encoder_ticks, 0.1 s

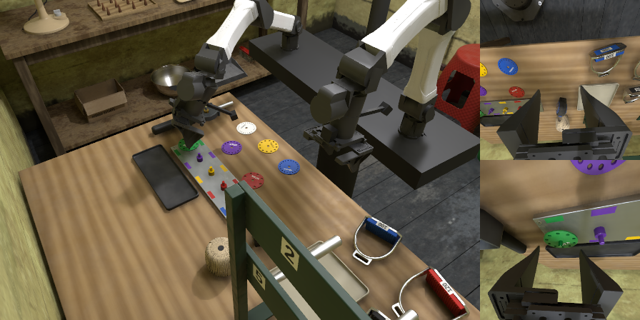R joints 29 63 48 41 116 40, 597 -62 54, 57 -18 -80, 30 95 0, 75. L joints -7 6 109 54 90 -2, 354 338 163, 18 3 -98, -9 100 1, 75. Camera 901 828 823, -35 -64 -68, -87 50 -3
2373,2770,2598,2514,3362,2501,75,1970,2118,3291,2663,3076,2025,75

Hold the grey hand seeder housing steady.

2346,2742,2609,2528,3310,2458,62,2048,2130,3327,2550,3114,2132,75
